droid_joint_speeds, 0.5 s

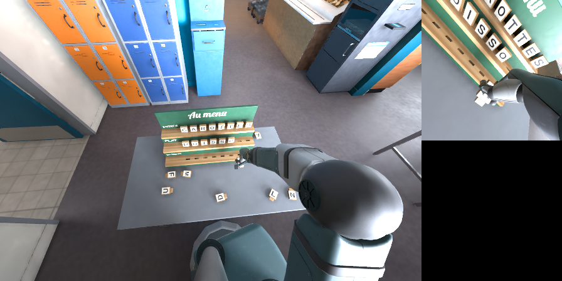R joints -68 36 115 3 -11, 241 468 106, 4 -21 -98, 23 95 -20, 0, tips 51 64 108, 21 43 63, 4 50 120. Torso joints 710. Base. Head 70 58. Camera -36 238 828, 18 50 -84, 94 -34 0

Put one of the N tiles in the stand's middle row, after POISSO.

[0.04, 0.03, 0.21, -1.27, 0.35, 1.00, 0.000, 0.000, 0.000, 0.000, 0.000, 0.000, 0.000, 0.000, 0.000, 0.000, 0.000, 0.000, 0.000, 0.00, 0.00]
